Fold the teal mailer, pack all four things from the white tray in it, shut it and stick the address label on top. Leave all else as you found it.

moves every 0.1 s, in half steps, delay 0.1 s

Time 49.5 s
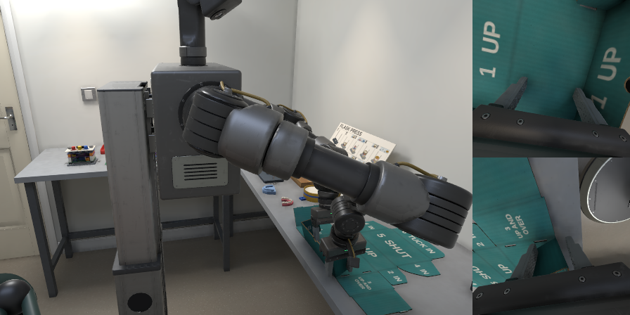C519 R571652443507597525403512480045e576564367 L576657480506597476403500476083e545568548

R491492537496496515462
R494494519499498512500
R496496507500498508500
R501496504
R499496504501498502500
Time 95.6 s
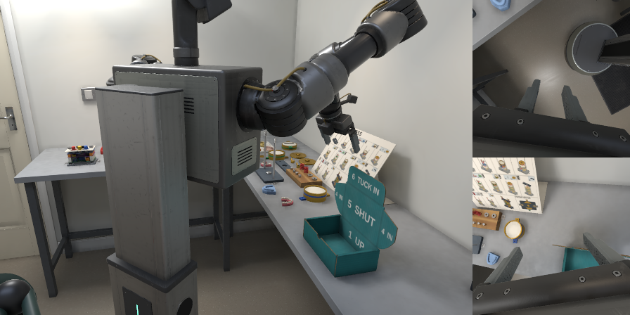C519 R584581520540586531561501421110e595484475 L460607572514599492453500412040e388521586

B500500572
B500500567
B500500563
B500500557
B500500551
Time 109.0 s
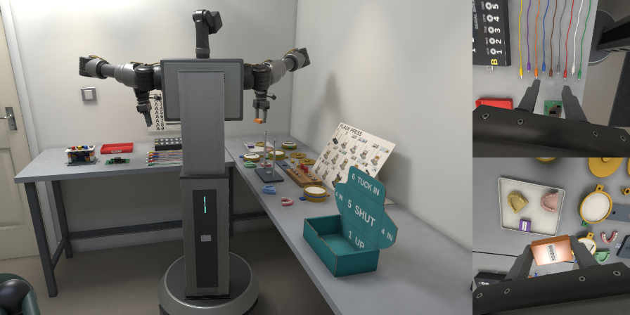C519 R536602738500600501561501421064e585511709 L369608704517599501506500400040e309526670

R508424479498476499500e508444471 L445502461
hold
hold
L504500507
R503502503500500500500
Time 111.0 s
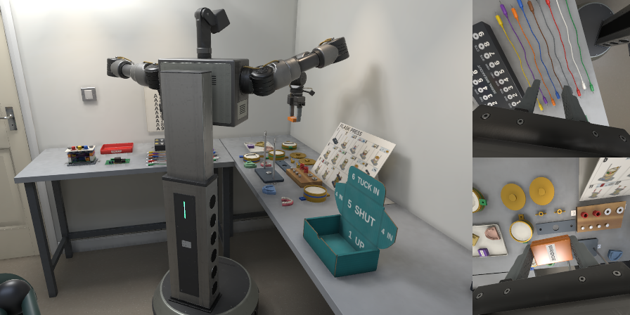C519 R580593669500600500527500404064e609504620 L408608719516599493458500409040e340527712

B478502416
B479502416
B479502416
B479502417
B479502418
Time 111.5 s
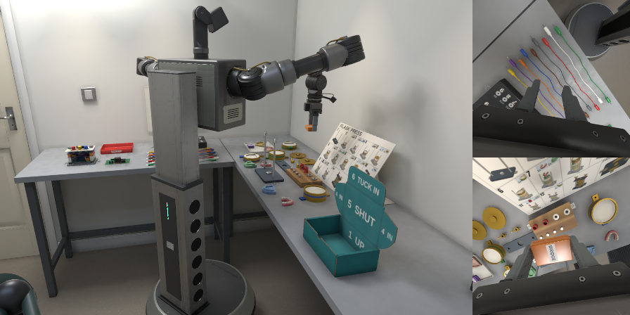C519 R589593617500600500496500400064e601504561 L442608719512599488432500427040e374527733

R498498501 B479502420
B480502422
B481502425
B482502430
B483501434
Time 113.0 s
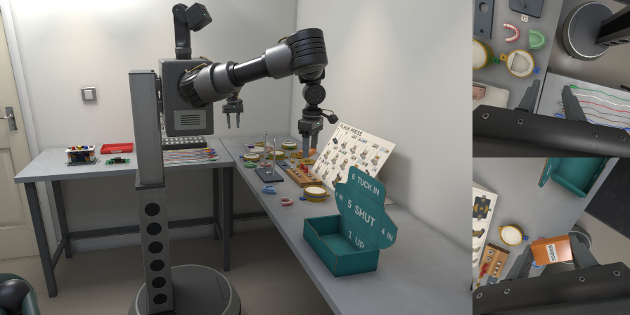C519 R564593529501600500443500418064e545504476 L494608693504599484403500475040e445527742

hold
hold
hold
hold
hold
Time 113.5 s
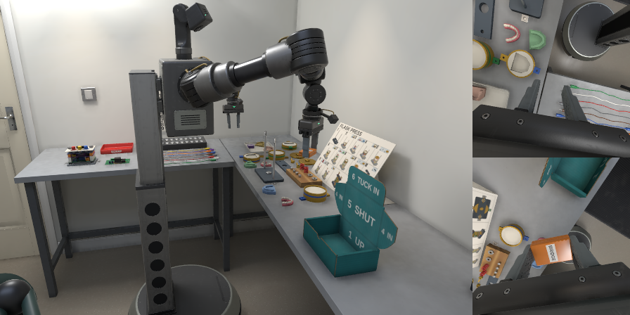C519 R564593530500600500443500418064e545504476 L494608693504599483403500475040e445527742

hold
R497520453500512500500 B500500500
R494540407500526500500
R489552378500534500500
R490552376500534500500
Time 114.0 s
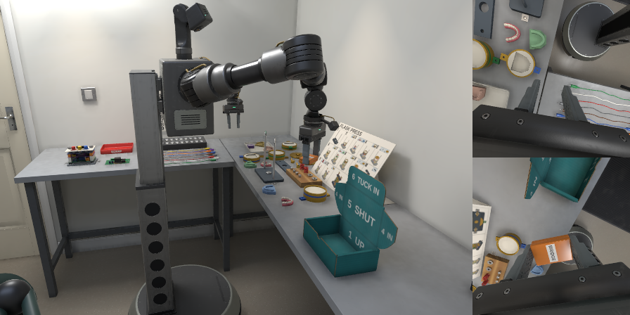C519 R564599515500600500432500427064e539510463 L494608694504598483403500475040e445527742

R489552378500532500500e435546417
R490550383500532500500e430544424
R492550383498534499500
R492550383498534499500
R491552379500532500500
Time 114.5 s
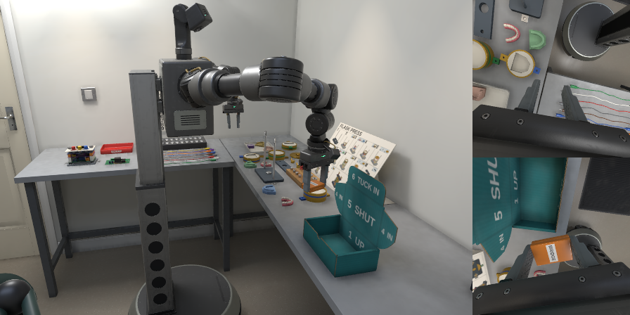C519 R561612485500600500414500450064e521523445 L494608694504598483403500475040e445527742

R491552381500532500500
R490550383498532499500
R492546391498532499500
R495528430498520499500
R498512472
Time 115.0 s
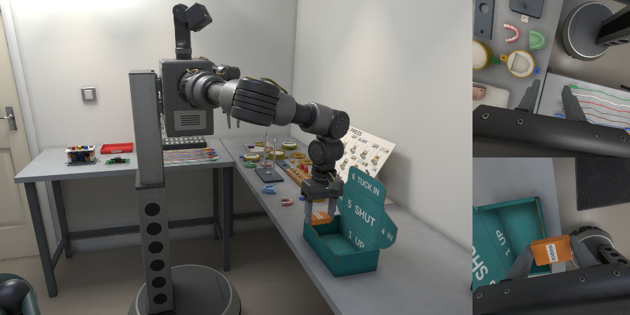C519 R559624458500600500404500473064e508532436 L494608693504599483403500475040e445527742

hold
R501498502500500500500
hold
R512508522
R534524562e558500529 Le499500502
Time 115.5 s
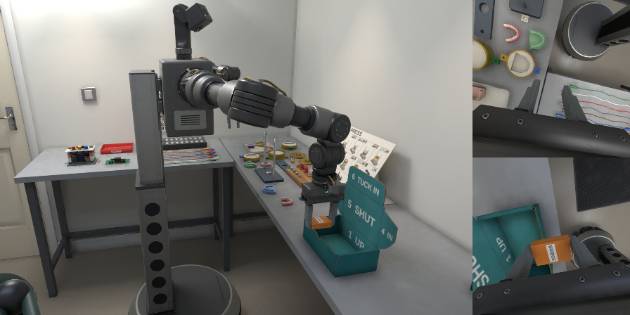C519 R559624458500600500404500474064e508532436 L494608694504599483403500475040e445527742

R551536596
R557542612
R557544591
R551548554502500499500
R536556519
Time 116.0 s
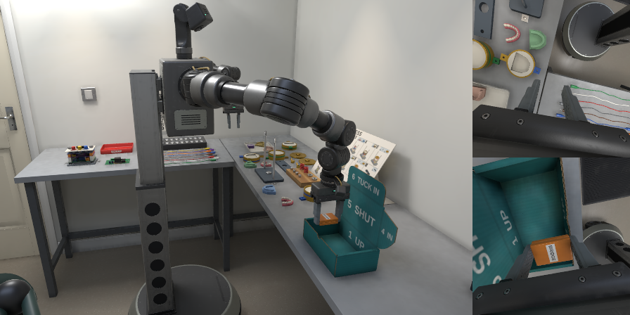C519 R572634480499600499404499474064e527533448 L494608694504599483403500475040e445527742

R518566501
R505572497
R502574501
R499562502
R499542502
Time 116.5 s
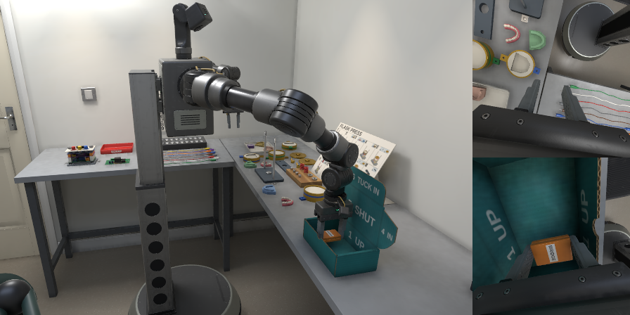C519 R575653481500600500404500474064e536543457 L494608694504599483403500475040e445527742

R499522498
R499510498
R500502500500500500510
R499498502500500500507
hold
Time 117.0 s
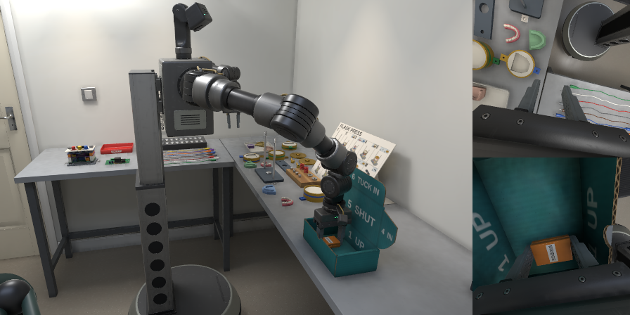C519 R575656481500600501404500474074e536545457 L494608693504599483403500475040e445527742

R500500500
hold
hold
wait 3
R500454500
R498410499
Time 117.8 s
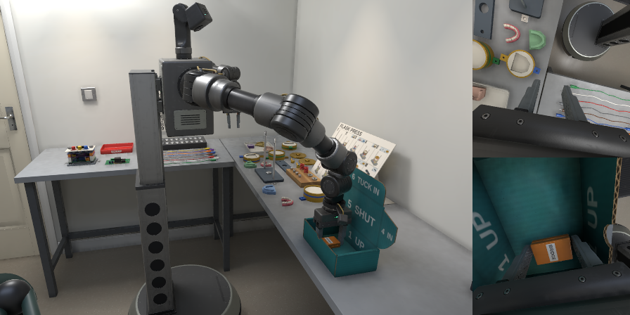C519 R575654481500600501404500474071e535543457 L494608694504599483403500475040e445527742

R492382498
R482386499500500500496
R467416520
R453452540499500502496
R447474555499498502496
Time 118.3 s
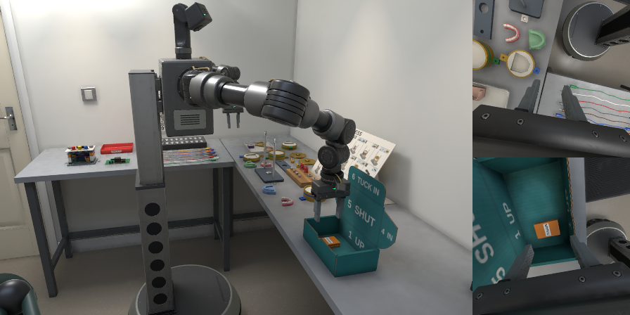C519 R569631484500600501404501474065e528534449 L494608693504599483403500475040e445527742

R446476564499498502496
R452474586500498500496
R459474611500498500496e549488546
R463474627500498500496e568484568
R472474627499498502497e574484582
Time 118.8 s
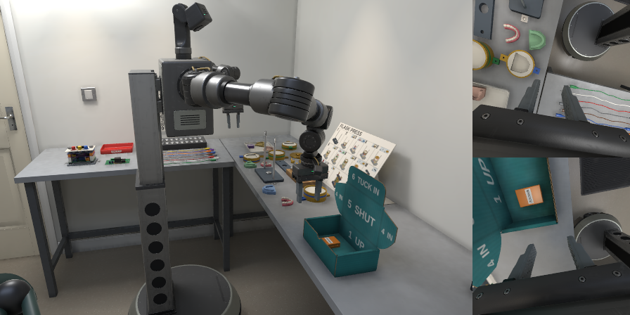C519 R558624508501600500404501472055e536531457 L494608693504599484403500475040e445527742

R504472624e577478595
R538468619501498502500e573474608
R560466615e565456615
R564468608500498500500e553460611
R566470588e538468592
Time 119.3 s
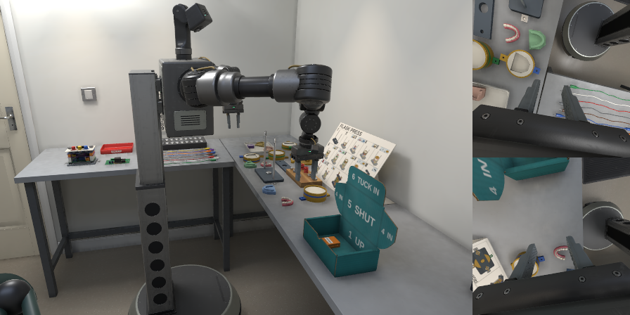C519 R566617537500600500404500471054e554523484 L494608693504599483403500475040e445527742

R565478563500498500500e525484572
R566484546502498501500e517490555
R562486539
R541492524
hold
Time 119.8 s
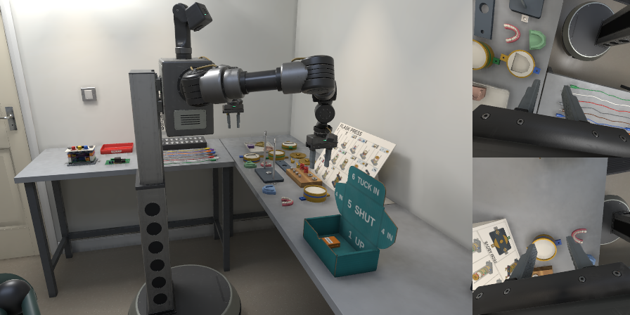C519 R581612550499600501405500469054e558520498 L494608693504599483403500475040e445527742

R502500501
hold
hold
hold
hold
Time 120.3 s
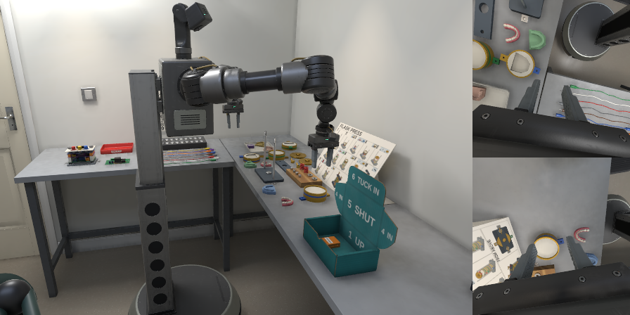C519 R582612550500600501405500469054e558520498 L494608693504599483403500475040e445527742

B501500504
B503500511
B504500519
B506500526
B508500533
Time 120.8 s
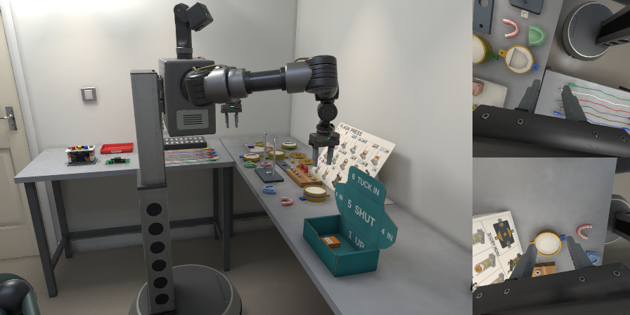C519 R585612558500600501406500465054e564521505 L490608697505599484405500470040e438527743

R499498504 L498500501 B510500541
B511500548
B512501553
R499500502 B514501559
B515501564
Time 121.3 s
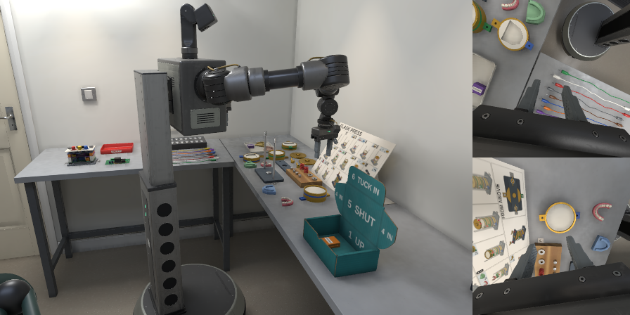C519 R592612588500600501415500448054e581520533 L473608707508599485412500453040e414527743

R501500502500498500500 L499500502 B516501569
B517501573
L498500501 B519501577
B519501580
B519502582
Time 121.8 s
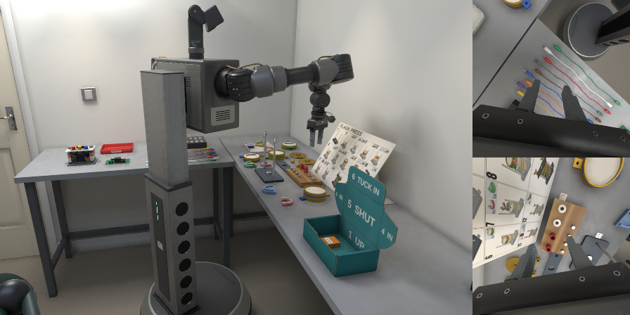C519 R593612635499600500433500426054e598520579 L445608717512599488428500431040e379527735

B520502584
B520502585
R498500499 B520502584
B520502583
B519502581
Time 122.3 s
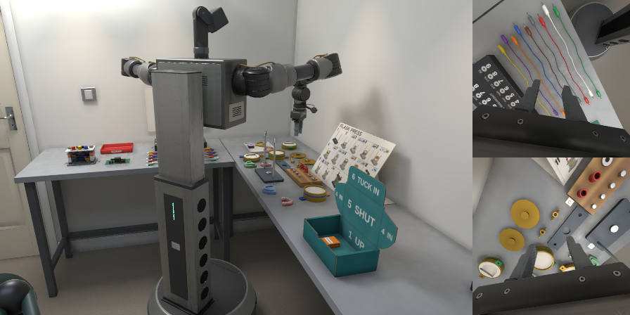C519 R579612682499600500457500410054e601520624 L415608718515599492451500413040e349527719

B518502579
B518502578
B518502573
B517502570
B515501565
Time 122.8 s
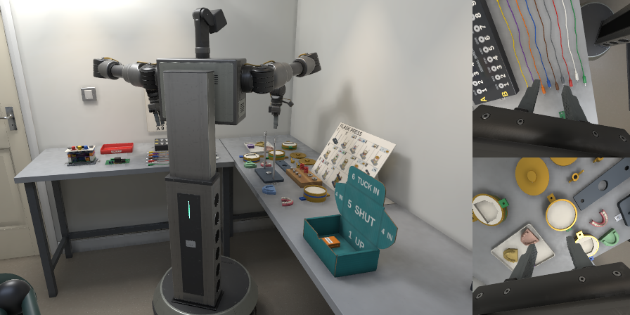C519 R553612723499600500484500401054e590520674 L385608711517598496478500403040e322527692

B513501558
B512501554
R503498497 B511501550
L502500501 B510501542
B508501535
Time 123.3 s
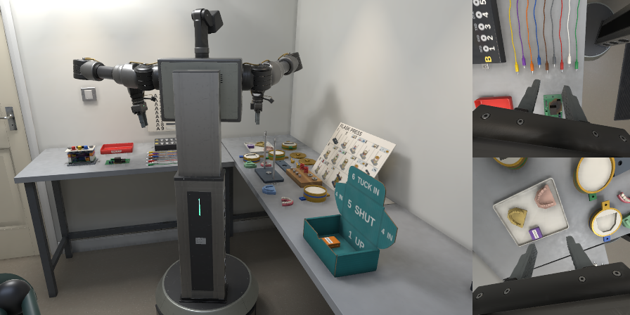C519 R526612748499600500506500400054e570520713 L365608700517598500500500400040e306527664

B506501527
B505501520
R503498497 B503501513
R503500497 L502498501
R502500499500502500500
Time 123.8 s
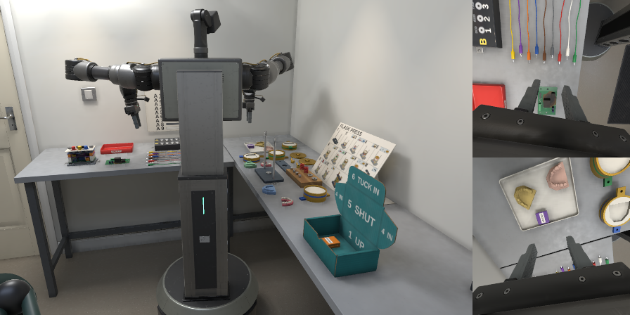C519 R517612755499600500513500401054e564520722 L360608696517598501506500400040e303527657

R502500499
hold
hold
R499508502 B500500500
R506548514
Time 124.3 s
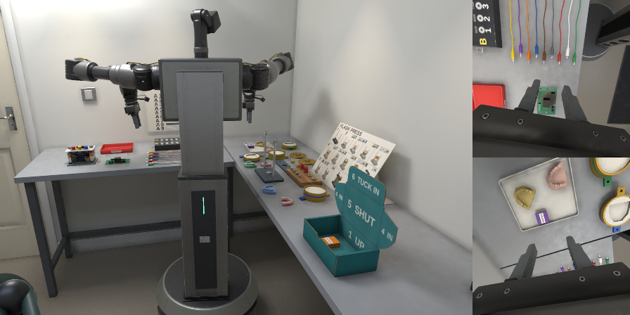C519 R518613755499600500512500401054e564521722 L360608696517599501506500400040e303527657

R513592527
R515618535500502500500
R513614535
R508574523
R504530509502500499500
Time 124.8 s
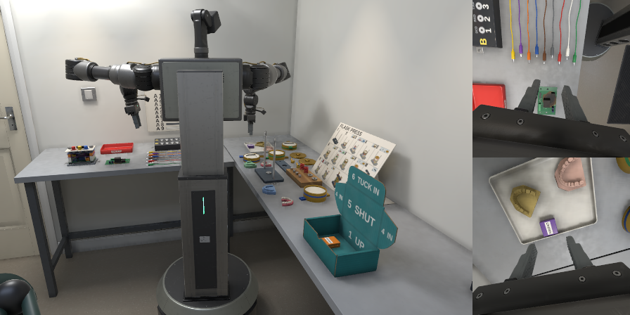C519 R521637761500600499511499401054e559537725 L360608696517599501506500400040e303527657

hold
R501498498
hold
R500522500500498500500
R500562500500494500500e484534504
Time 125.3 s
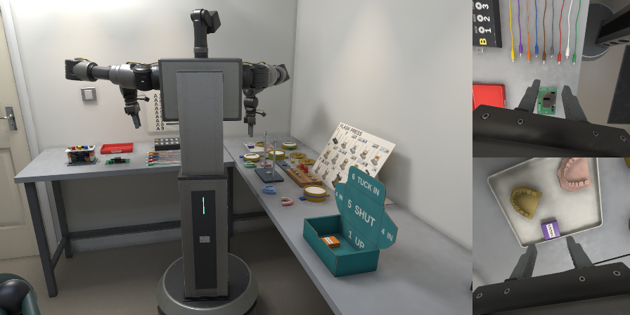C519 R521638762500600500511500401054e558538725 L360608696517599501506500400040e303527657

R501586498500494500500e478550504
R501580498500496500500
R500560500
R500540500
R500520500
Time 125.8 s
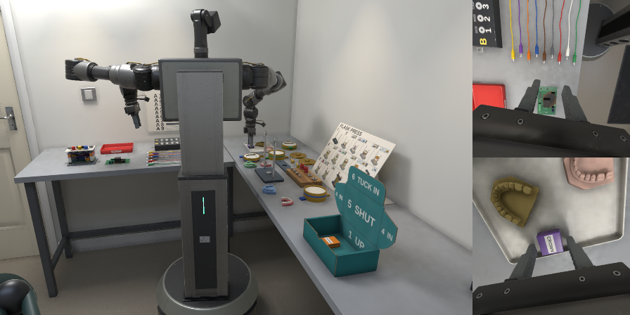C519 R521654761500600500514500401054e554547725 L360608696517599501506500400040e303527657

R500508500
hold
hold
R500498500500500500496
hold
hold
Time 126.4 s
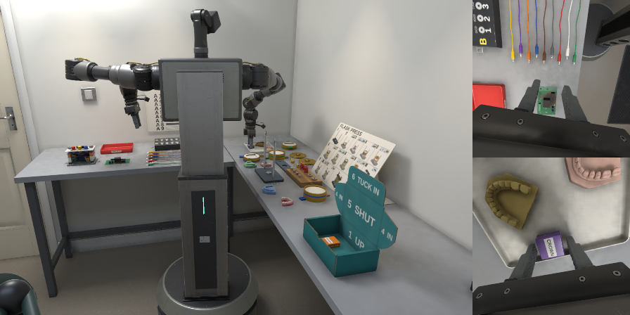C519 R521656761500600500514500401054e553549725 L360608696517599501506500400040e303527657

R500500500500500500496
hold
R500500500500500500496
hold
R500500500502500501496
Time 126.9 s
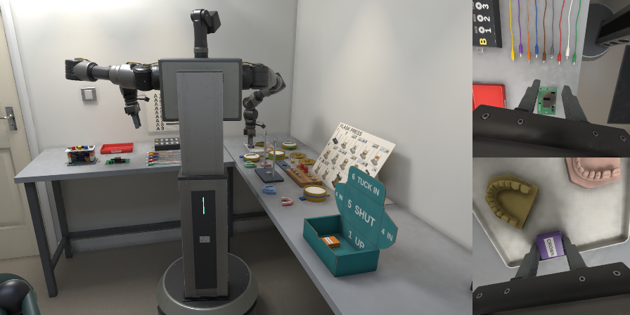C519 R521656761500600500514500401042e553549725 L360608696517599501506500400040e303527657

hold
R501500498500500500496
hold
R500500500
hold
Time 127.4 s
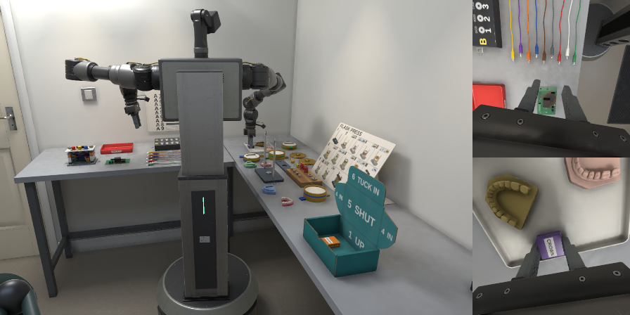C519 R521656761500600500514500401040e554549725 L360608696517599501506500400040e303527657

hold
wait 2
R500492500
R500480500
R500454500
R501422498
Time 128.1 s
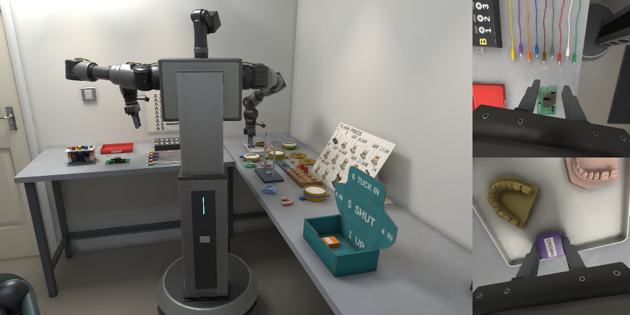C519 R521654762500600500514500401040e555547725 L360608696517599501506500400040e303527657

R501424498
R501456498
hold
hold
R501500502
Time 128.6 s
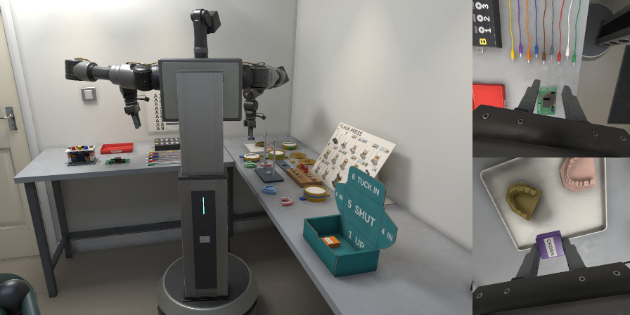C519 R521642761500600500514500401040e558540725 L360608696517599501506500400040e303527657

hold
hold
hold
hold
hold
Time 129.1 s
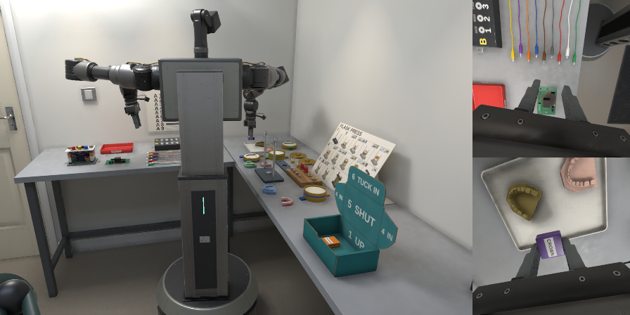C519 R521642761500600500514500401040e558540725 L360608696517599501506500400040e303527657

R511462478500486500500e526462489
R521422456500472500500
R529400444500464500500
R527402441498464499500
R527402443498464501500
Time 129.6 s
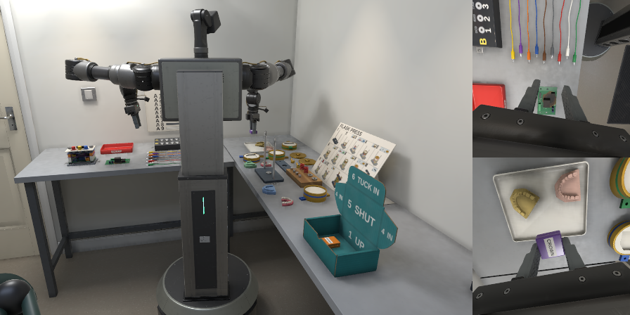C519 R526625752500600501535501406040e569527720 L360608696517599501506500400040e303527657

R526402445498464501500
R526402445498464499500e550432456
R527402443500464500500e542432454
R527400443500462500500e538422448
R524410445498466499500e529426450
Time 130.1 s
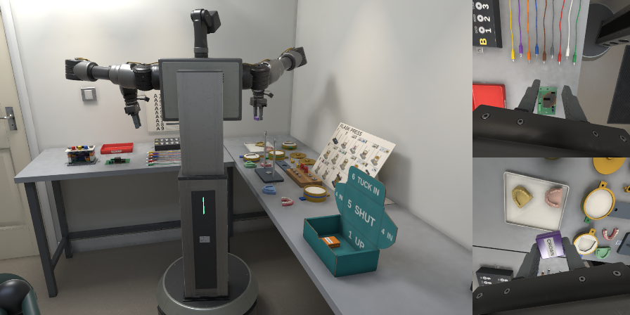C519 R532601738499600501562501422040e581510708 L360608696517599501506500400040e303527657

R517440463498478499500e516448465
R506476485498490499500
hold
hold
hold
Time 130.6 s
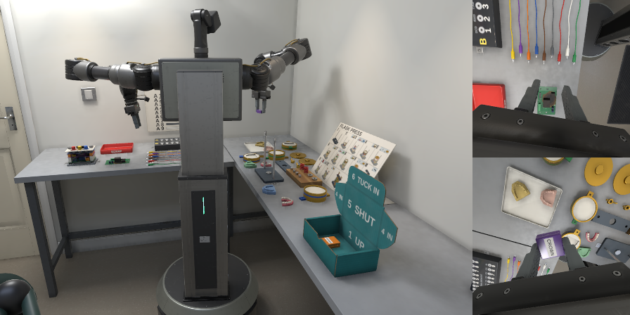C519 R534593734500600500570500429040e583503704 L360608696517599501506500400040e303527657

R501498498
hold
R501498498
hold
hold
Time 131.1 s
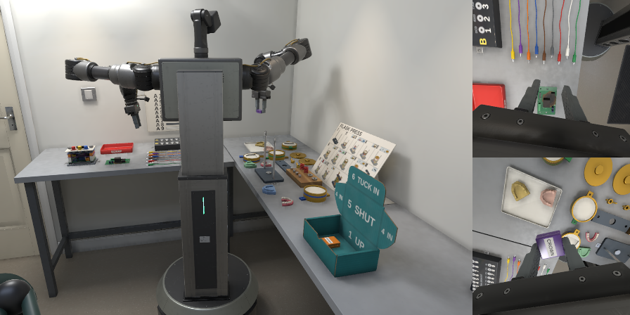C519 R534593734500600500570500428040e583503704 L360608696517599501506500400040e303527657

B500500498
B498500493
B496500485
B495500477
R503500497 L502498499 B493500470
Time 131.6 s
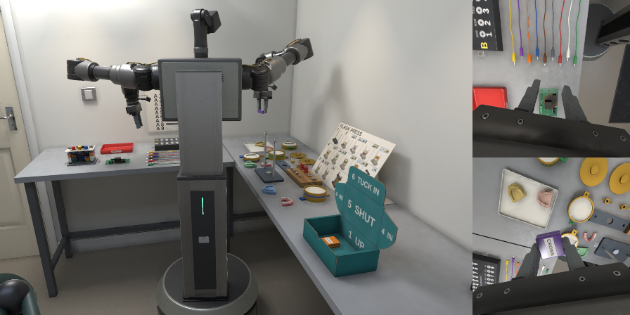C519 R537593730500600500568500426040e585503700 L362608698517598501503500400040e304527660

B491500463
L502500501 B489500456
R501498496 B488501449
B486501443
L502498499 B485501438
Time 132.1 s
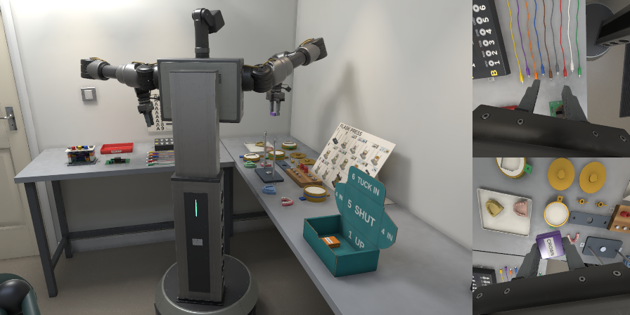C519 R557593707500600500553500415040e599503668 L379608708517598497485500401040e315527682

B484501433
B483501428
B482501425
L500500500 B481501421
B480502419
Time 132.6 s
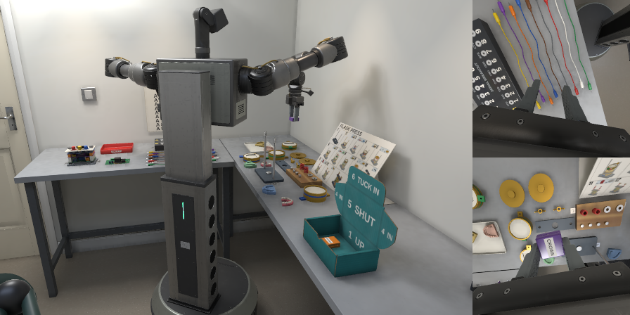C519 R576593673500600500531500405040e607503630 L403608717516599493461500408040e332527704

R501500498500502500500 B480502416
B480502415
B480502416
B480502418
B480502419
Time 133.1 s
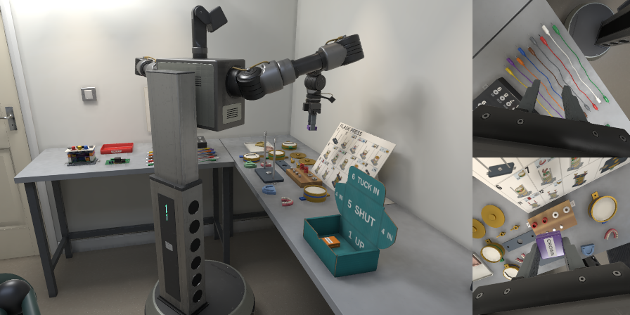C519 R588593622499600500499500400040e603503572 L437608718513599489435500424040e365527728

B480502420
B481502421
B482502426
B483501429
B484501434
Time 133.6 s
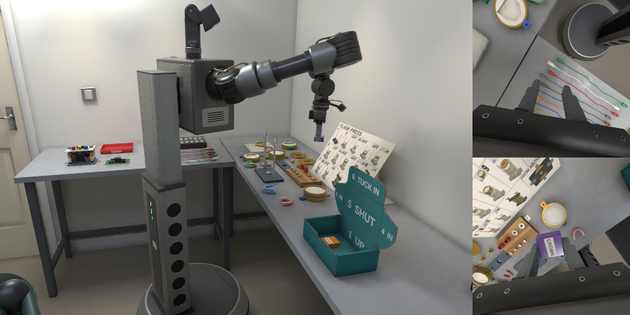C519 R582593571500600501468500405040e578503513 L469608709509599485414500449040e408527741

B486501439
B487501443
R499500502 B488501449
B490501456
L498500501 B492501464
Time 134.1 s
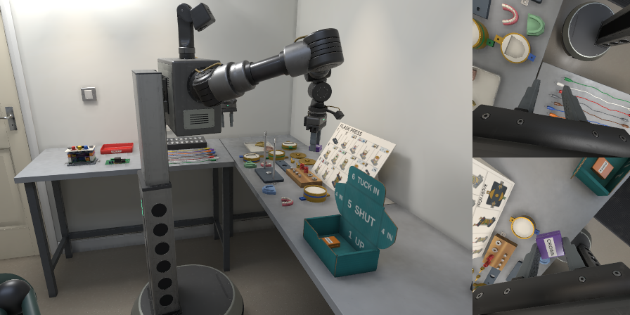C519 R570593540500600501449500414040e555503485 L487608698506599484406500467040e435527742

B493501472
R501498504 B495501479
B497501486
R501500502498498499500 L499500502
hold
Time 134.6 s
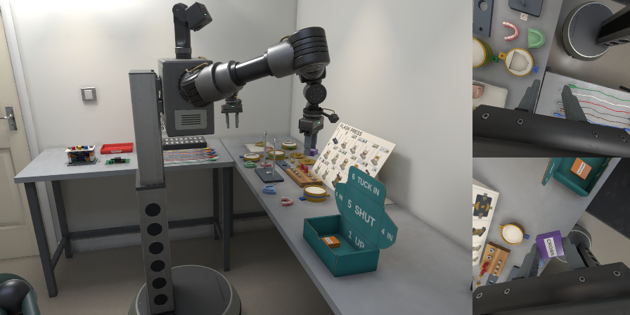C519 R565593531500600500444500417040e546503477 L493608694505599484404500474040e443527741

hold
hold
hold
R495520453500514500500 B500500500
R492540406500526500500
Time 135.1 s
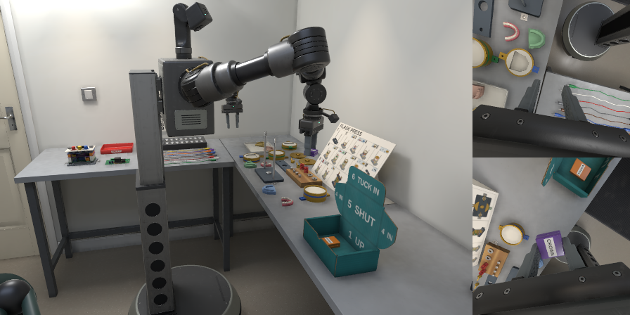C519 R565594528500600499442500418040e546504475 L493608694505598483404500474040e443527741

R488554376500534500500
R489552374500534500500
R489552378500534500500e434546412
R488550382500534500500
R490550385499534498500
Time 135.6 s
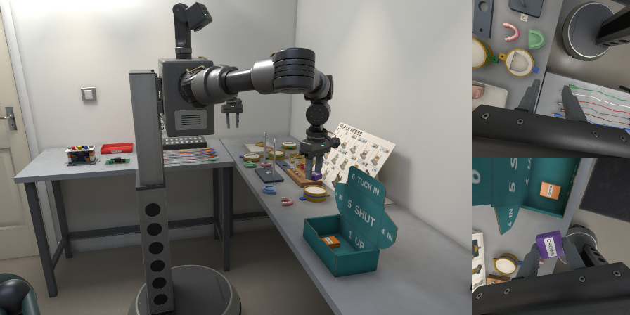C519 R562607498499600501421500439040e530517451 L493608694505599483404500474040e443527741

R488550382498534499500
R489552380500534500500
R489552380500534500500
R491552381498534499500
R491546389498532499500
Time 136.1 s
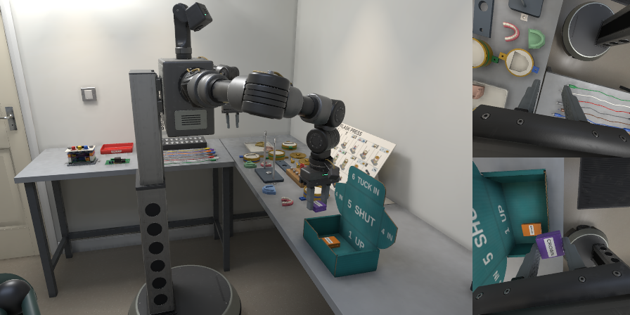C519 R559621468499600501406500465040e512530437 L493608693505599483404500474040e443527741

R493528429498520499500
R498510472
R501500498
hold
hold
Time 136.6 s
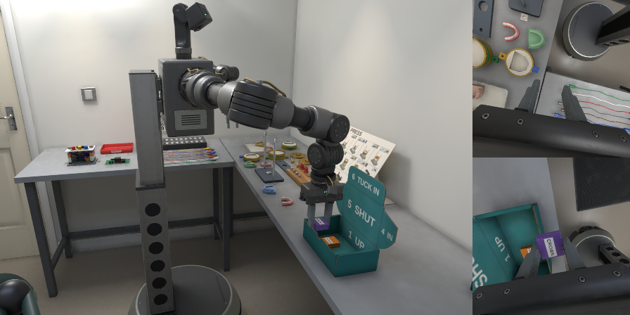C519 R558624458500600500404500474040e508532435 L493608694505599483404500474040e443527741

hold
hold
R504500501
hold
hold
